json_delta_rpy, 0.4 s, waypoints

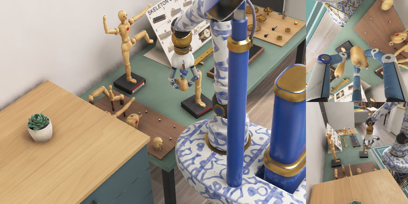R 354 -116 954, 0 1 -100, 98 22 0, 36, tips 0 -25 144, 27 14 146, -20 11 144. Base. Camera -543 1024 2121, 52 -55 -65, -77 -63 -8

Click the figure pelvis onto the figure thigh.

{"arm": {"position": {"x": 0.8, "y": -58.7, "z": 32.3}, "rotation": {"roll": 0.1, "pitch": 0.6, "yaw": -48.1}, "grip": 0.15, "thumb": {"thumb_x": 0.0, "thumb_y": 10.0, "thumb_z": -4.0}, "index": {"index_x": -21.7, "index_y": -12.2, "index_z": -10.1}, "middle": {"middle_x": 15.7, "middle_y": -1.4, "middle_z": -6.0}}, "base": {"forward": -0.1, "left": 0.0, "turn_left": 0.0}}
